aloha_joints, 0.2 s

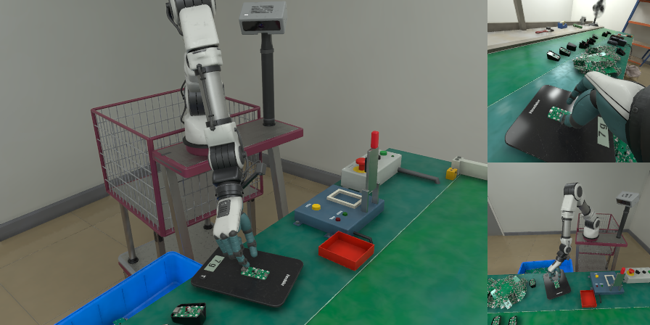R joints 37 39 10 124 -161 27 -160, 805 -370 59, 37 19 -91, 45 -89 0, 15, tips 15 25 125, 15 68 126, 6 43 75, -10 40 66. Camera 1459 -877 646, -73 56 -40, 63 78 -5
[0.643, 0.674, 0.179, 2.166, -2.818, 0.479, -2.792, 0.16, 0.015, 0.025, 0.125, 0.015, 0.068, 0.126, 0.006, 0.043, 0.075, -0.010, 0.040, 0.066]

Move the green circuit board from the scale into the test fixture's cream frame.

[0.629, 0.684, 0.174, 2.159, -2.804, 0.484, -2.793, 0.16, 0.015, 0.025, 0.125, 0.016, 0.068, 0.126, 0.006, 0.043, 0.075, -0.010, 0.040, 0.066]
